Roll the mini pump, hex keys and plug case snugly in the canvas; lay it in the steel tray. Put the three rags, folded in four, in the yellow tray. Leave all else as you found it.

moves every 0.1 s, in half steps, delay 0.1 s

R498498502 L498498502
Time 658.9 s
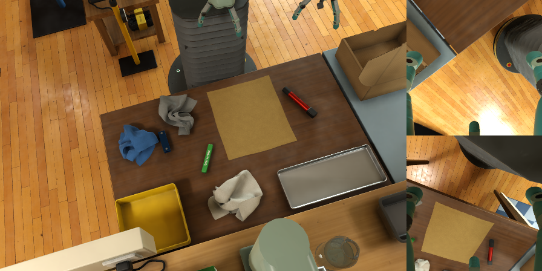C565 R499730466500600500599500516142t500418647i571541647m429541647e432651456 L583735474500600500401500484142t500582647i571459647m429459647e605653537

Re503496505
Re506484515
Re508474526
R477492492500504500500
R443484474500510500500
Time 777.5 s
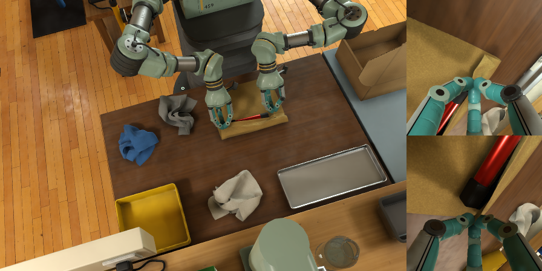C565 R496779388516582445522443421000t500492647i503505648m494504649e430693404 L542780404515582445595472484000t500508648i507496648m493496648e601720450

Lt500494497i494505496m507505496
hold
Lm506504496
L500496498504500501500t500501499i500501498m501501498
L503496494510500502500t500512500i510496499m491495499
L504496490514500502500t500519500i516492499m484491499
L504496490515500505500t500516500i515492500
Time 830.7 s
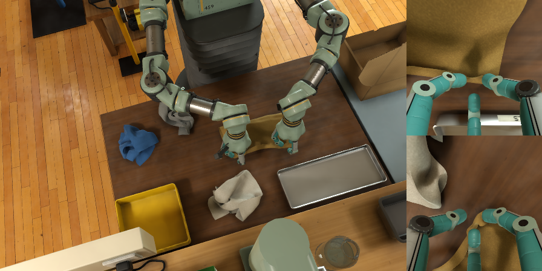C565 R508784359504599485473515595025t500479646i518511646m482510646e444728402 L553784368504599485570508571026t500521646i518489646m482489647e584716439

R502454490 L503454494
R500456490 L505456495
R499468492 L505466497
hold
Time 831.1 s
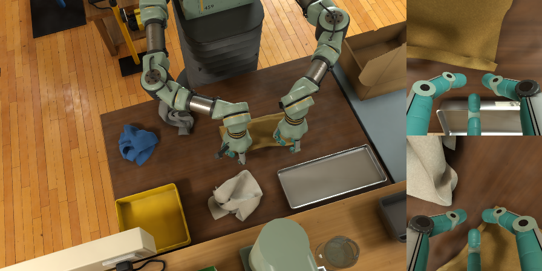C565 R509778357504599485473516595025t500479646i518510646m482510646e445725402 L554777367504599485570508571026t500521646i518489646m482489647e583712439

R500490502
hold
hold
hold
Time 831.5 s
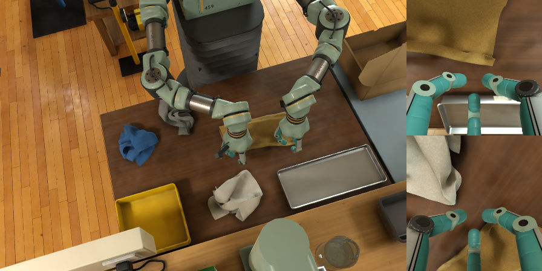C565 R509775356504599485473516595025t500479646i518510646m482510646e446723402 L554775366504599485570508571026t500521646i518489646m482489647e583711439

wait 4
R482488509502514498500t500492500i507504500m493504500 L491494507502514500500t500508500i507496500m493496500
R467480515506530499500t500491500i508505500m492505500 L484492511506530499500t500517500i515492500m486492500
R452472520508542499500i507504500m493504500 L475490516508542499500t500524500i521488500m480488500
R447470524510546500500 L473488518509546497500t500526500i524487500m477487500
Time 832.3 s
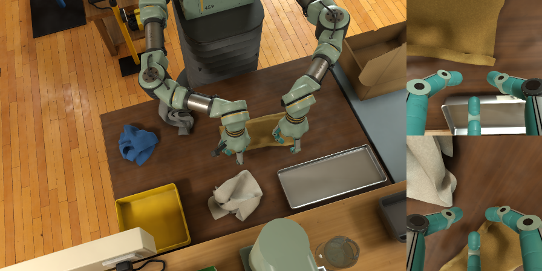C565 R506774357503599486481514597039t500472647i523514646m476514646e444722401 L553775367503599486575507565046t500532646i526485647m473485647e583711439

R445468523510548500500 L473488518508548499500t500522500i520488500m480488500
R445470523510548500500 L473488518510548500500
R445468523511550498500 L473488518510550500500
R445470525511548498500 L473488518511550498500
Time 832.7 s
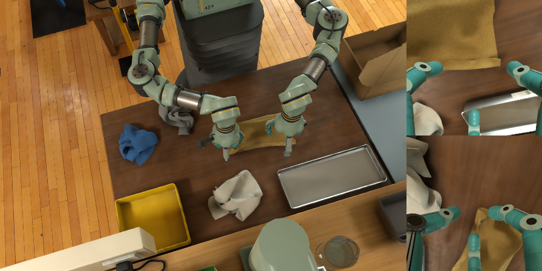C565 R498770360501600491506509599043t500470646i526515647m474515646e437717401 L549773370501600491589503545097t500557646i548472647m452472647e581712438

R445468523511548498500 L473488518511548498500
R445468525512548500500 L473488518510548500500i501500500e473498489
R445468523512548500500 L475488518510548500500m499500500
R445468525510548500500 L473488518508548499500
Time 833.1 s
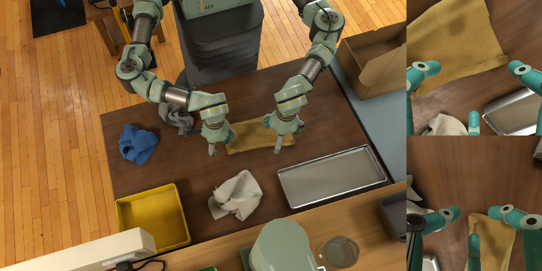C565 R489765364500600496532504595043t500470646i526515647m474515646e429712402 L544772372500600496598501520099t500558646i550471647m451471647e579712437

R442474529508548499500 L470492519506548499500
R440476532504546499500 L468494521504548499500
R437478536502544500500 L466496523502548500500
R437478538502542500500 L464498522500548500500
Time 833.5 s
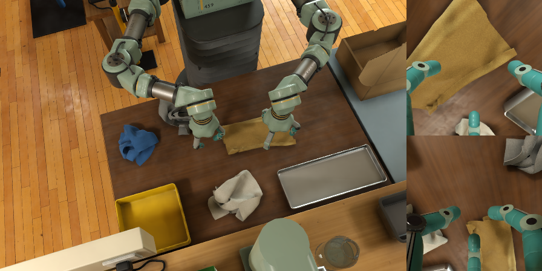C565 R480761368500600499554500584043t500470646i526515647m474515646e420707403 L540771375500600500600500494100t500558646i550471647m450471647e576711436

R437478538502542500500 L464500522500548500500
R437480538502542500500 L464500522500548500500
R437480538500542500500 L464500522500548500500
R437480538500542500500 L464500522500548500500
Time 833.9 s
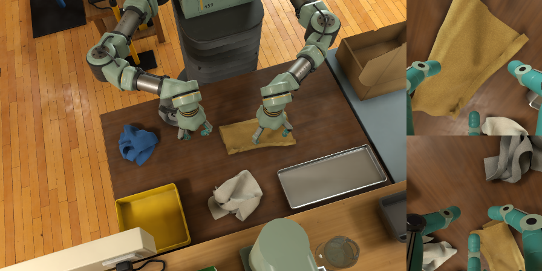C565 R470759373500600500572500569043t500470646i526515647m474515646e409703407 L534771378500600500595500469100t500558646i550471647m450471647e575713436

R437478538500542500500 L464500522500546500500
R437478538502542500500 L464498522500546500500
R437478538502542500500 L466500523500546500500
R437480538502542500500 L466500523500548500500
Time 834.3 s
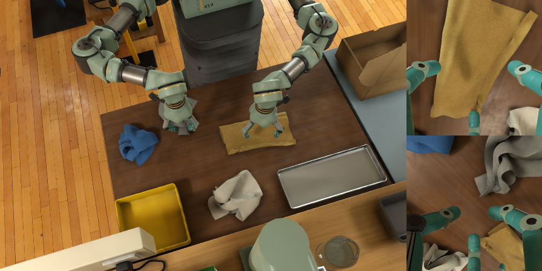C565 R460756379501600500586500552043t500470646i526515647m474515646e399699412 L528772381500600500584500446100t500558646i550471647m450471647e574714435

R437480538502542500500 L464500522500548500500
R439480538500542500500 L464498522500548500500
R437480538500542502500 L464498522500548500500
R437478538500542502500 L464500522500548500500
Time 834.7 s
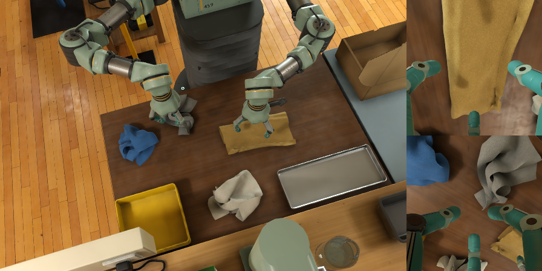C565 R451753384501600500595499531043t500470646i526515647m474515646e389697418 L523772384500600500568500427100t500558646i550471647m450471647e572716435

R437480538502542500500 L466500523500548500500
R439480538502542500500 L466500523500548500500
R439480538502542500500 L464500522500546502500
R441480537500540500500 L466500521500544502500
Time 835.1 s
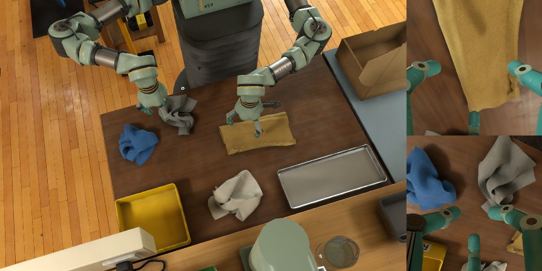C565 R441751390500600500600500509043t500470646i526515647m474515646e381695425 L517772387500600500547500412100t500558646i550471647m450471647e570718434

R457484527500530500500 L475498516500532500500
R475490518 L488498510500520500500
hold
L499498504
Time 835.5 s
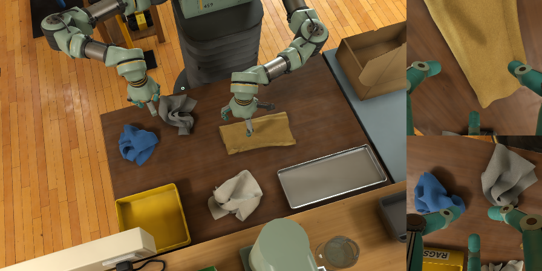C565 R434749394501600500600499493043t500470646i526515647m474515646e374695431 L513772389500600500531500405100t500558646i550471647m450471647e568719434

hold
hold
L499506504500502500500
L499514506500506500500
L501524506500508500500
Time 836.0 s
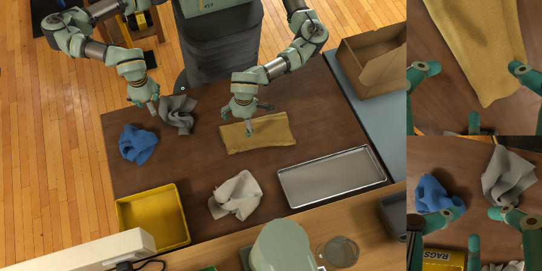C565 R434749394500600500600500493043t500470646i526515647m474515646e374695431 L513773389500600500531500405100t500558646i550471647m450471647e568720434

L501526506500510500500
L501528506500510500500
L501526506500510500500
L499524506500508500500
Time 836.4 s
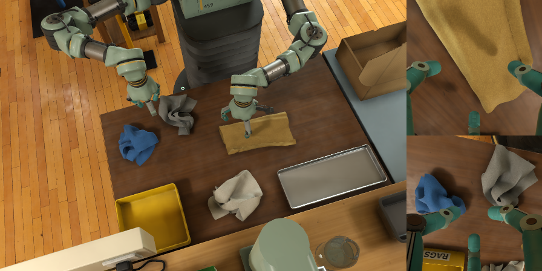C565 R434749394500600500600500493043t500470646i526515647m474515646e374695431 L513777389500600500526500403100t500558646i550471647m450471647e567723434

L499520504
L501518504
L501516504
L502514502
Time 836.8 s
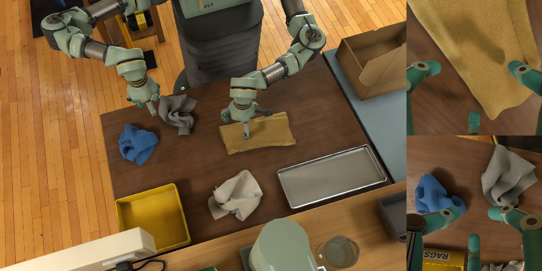C565 R434749394500600500600500493043t500470646i526515647m474515646e374695431 L513781390500600501523501403100t500558646i550471647m450471647e567726434

L502514502
L502514502
L502514502
L501510504
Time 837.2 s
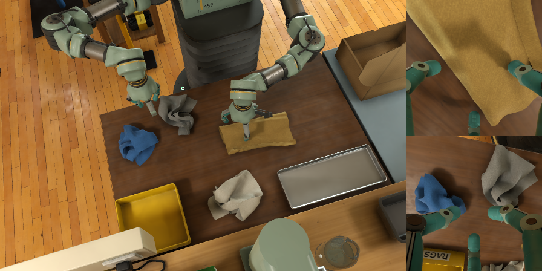C565 R434749394500600500600500493043t500470646i526515647m474515646e374695431 L513783390500600501523501403100t500558646i550471647m450471647e567728434

hold
hold
hold
hold
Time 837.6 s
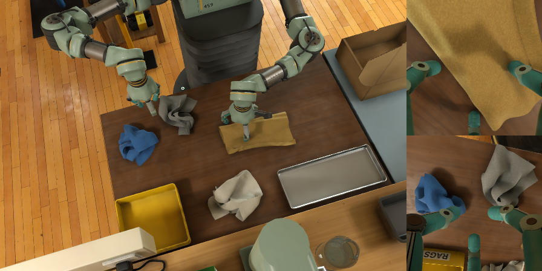C565 R434749394500600500600500493043t500470646i526515647m474515646e374695431 L513785390500600501523501403100t500558646i550471647m450471647e567729435

hold
hold
hold
L504496503
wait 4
Lt500495500i496502500m504502500
hold
Li496502500
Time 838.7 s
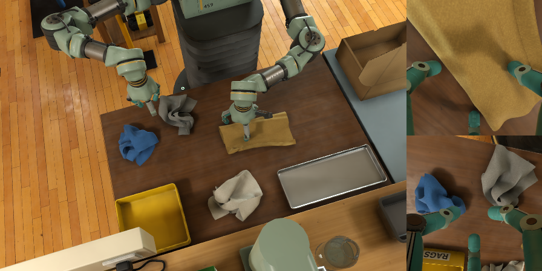C565 R434749394500600500600500493043t500470646i526515647m474515646e374695431 L513785390500600501523501403096t500556646i549472647m451472647e567729435

Lt500498500i496503500m504502500
Li496503500m504502500
Lt500503500i496503500m504502500
L500498502i496502500m504503500
Li496502500m504503500
